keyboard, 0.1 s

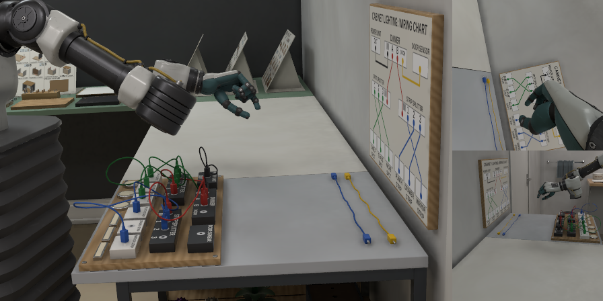R 43 317 1598, 65 67 -36, 72 -40 56, 12, tips 15 28 124, 15 66 125, 6 43 74, -10 40 66, -21 39 60. Base. Camera 1363, -1 25 97, 100 6 0

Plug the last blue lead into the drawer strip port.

> d9 f2 w3 i2 e3 j4 x1
